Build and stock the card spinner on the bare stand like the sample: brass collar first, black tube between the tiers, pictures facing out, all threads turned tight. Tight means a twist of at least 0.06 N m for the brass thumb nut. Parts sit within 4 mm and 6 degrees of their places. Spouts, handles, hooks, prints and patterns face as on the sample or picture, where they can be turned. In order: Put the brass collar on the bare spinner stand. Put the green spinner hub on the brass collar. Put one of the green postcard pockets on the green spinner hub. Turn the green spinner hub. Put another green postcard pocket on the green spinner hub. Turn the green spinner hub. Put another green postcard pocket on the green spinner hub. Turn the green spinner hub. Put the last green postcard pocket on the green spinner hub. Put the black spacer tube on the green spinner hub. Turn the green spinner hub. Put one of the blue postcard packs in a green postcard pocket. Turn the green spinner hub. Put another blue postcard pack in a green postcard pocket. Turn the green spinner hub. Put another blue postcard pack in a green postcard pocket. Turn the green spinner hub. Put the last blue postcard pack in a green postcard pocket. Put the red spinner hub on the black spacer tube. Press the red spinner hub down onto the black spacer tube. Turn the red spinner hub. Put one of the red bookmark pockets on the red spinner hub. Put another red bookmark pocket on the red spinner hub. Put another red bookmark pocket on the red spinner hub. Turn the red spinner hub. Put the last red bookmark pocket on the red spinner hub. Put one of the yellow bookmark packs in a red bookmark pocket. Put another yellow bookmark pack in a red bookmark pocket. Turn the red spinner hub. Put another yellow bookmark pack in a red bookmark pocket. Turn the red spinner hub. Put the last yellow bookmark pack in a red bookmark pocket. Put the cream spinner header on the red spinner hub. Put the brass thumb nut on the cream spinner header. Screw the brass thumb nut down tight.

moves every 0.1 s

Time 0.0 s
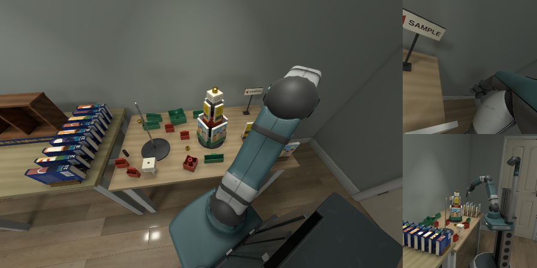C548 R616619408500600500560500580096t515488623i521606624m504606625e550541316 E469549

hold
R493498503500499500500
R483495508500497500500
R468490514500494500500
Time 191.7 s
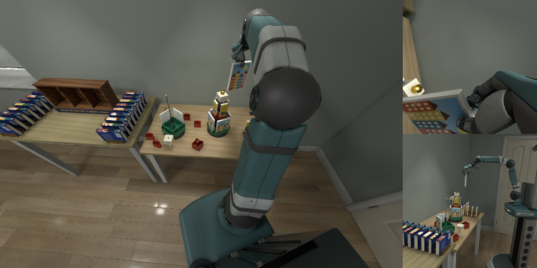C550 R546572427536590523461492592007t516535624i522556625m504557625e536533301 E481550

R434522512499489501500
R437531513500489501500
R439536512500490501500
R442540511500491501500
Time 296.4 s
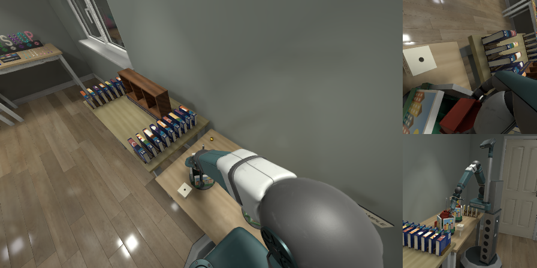C550 R499663333539589522413527541039t516509624i515580625m506545563e532543258 E555550

R501505501
R501508500
R501509500
R500510501
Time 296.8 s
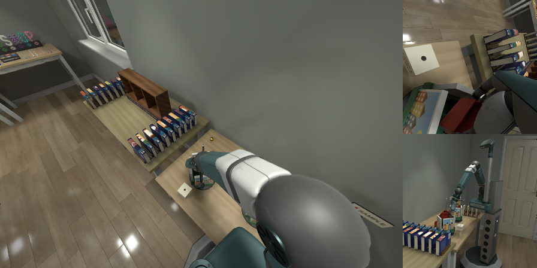C550 R499666333539589522413527541039t516509624i515580625m506545563e532544259 E555550

R500509501
R500508501
hold
hold
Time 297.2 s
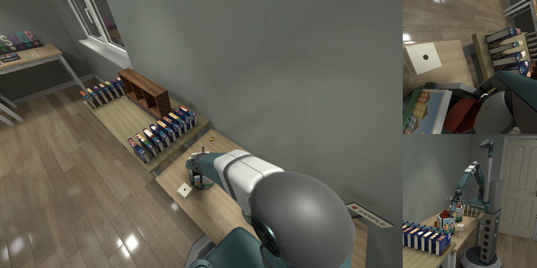C550 R499668333539589522413527541039t516509624i515580625m506545563e531545261 E555550

hold
R500500500
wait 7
Rt499510500i501490499
R500499501t499503500i500496500
R501498501t500499500i500501500
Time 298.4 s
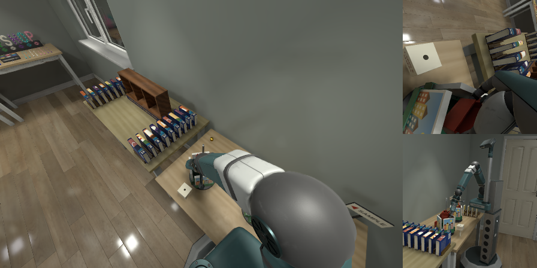C550 R499668333539589523413527541040t516508624i515581625m506545563e531545261 E555550

Rt500497500i500503500
R501497500t500496500i500504500
R499496497
R495492490500499500500t499500500i500503500m500499503
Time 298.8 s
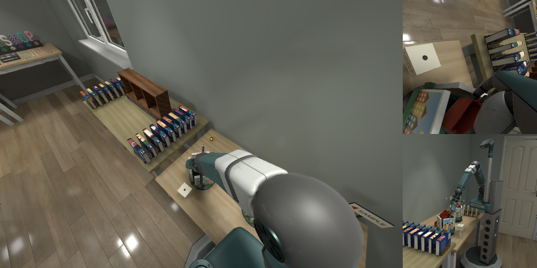C550 R499667332538589523413527541046t516504624i515585625m506545563e531545260 E555550

R491489482501496500500t499502500m500499506
R486487476507492502500m500500506
R484488475514489504500m500500506
R491495480519490506500m500500505
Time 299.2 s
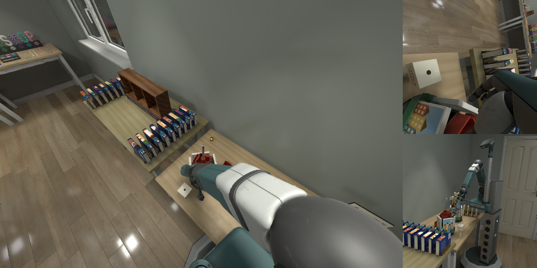C550 R493662324531587539407518533044t515506624i515586625m506544571e532540252 E555550

R501502487521492506500m500499504
R508504494522494506500
R511503499521496505500
R511502508518499504500m500500501
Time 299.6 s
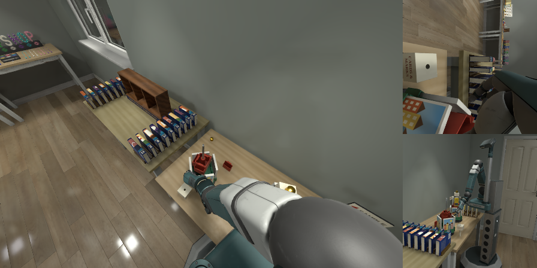C550 R496662323520573565404501529044t515506624i515587625m506543574e532540252 E555550

R508503517515501503500
R506509521509502502500
R505513520
R498510512500501500500
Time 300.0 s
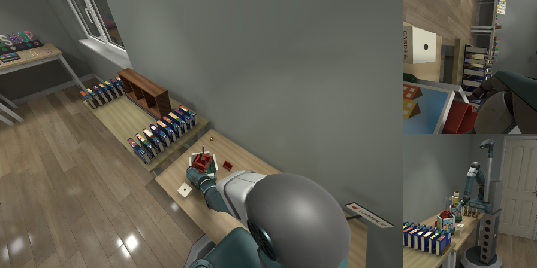C550 R498666331520566572405496531044t515506624i515587625m506543574e529545260 E555550

R490504504498498499500
R485501499497497498500
R484500499496497498500
R484500500496497498500
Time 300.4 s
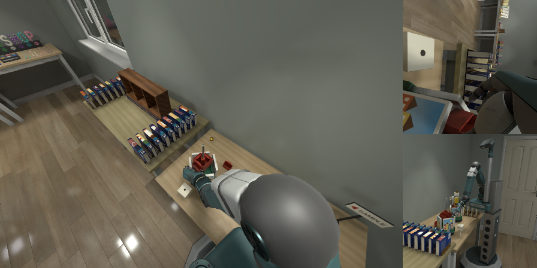C550 R492667331519569570404499527044t515506624i515587625m506543574e528546261 E555550

R483500502496497498500
R484501503496497498500
R485501505496498498500
R486500507496498498500
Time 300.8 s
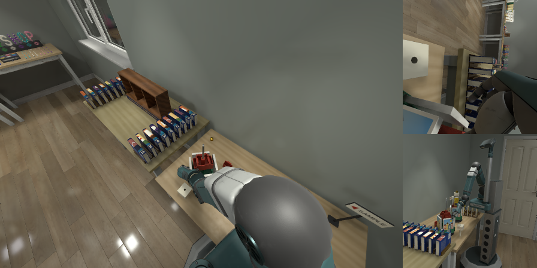C550 R486667333519572567403504524044t515506624i515587625m506543574e526547260 E555550

R487500509496499498500
R489500510496499498500
R490501511496499498500
R491501511497500498500
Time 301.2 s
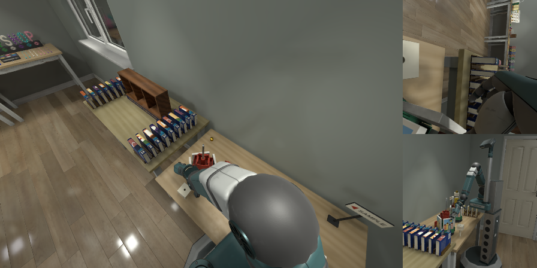C550 R481668337521575563403509522044t515506624i515587625m506543574e524548261 E555550

R493499510497500498500
R494492500498499499500
R494486489500498500500
R495484484500497500500
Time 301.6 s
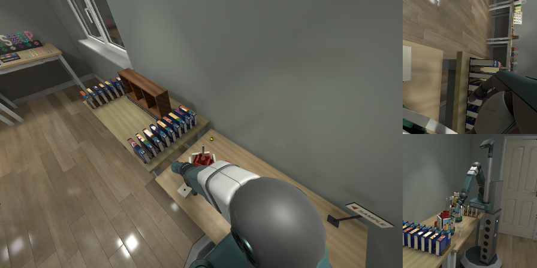C550 R479664336521576562403510520044t515506624i515587625m506543574e524547260 E555550

R496487487
R497493493500499500500
hold
hold
hold
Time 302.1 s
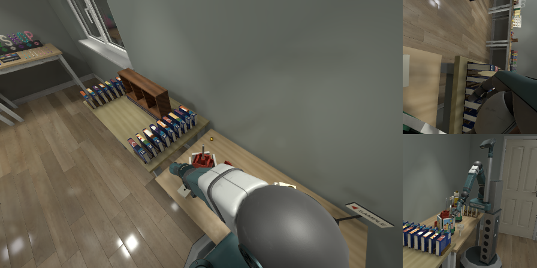C550 R478661333520576562402510519044t515506624i515587625m506543574e525544256 E555550

R509496495500501500500t500493500i500507500
R520492489499502500500
R534488481499504499500t500495500
R545486475498506499500
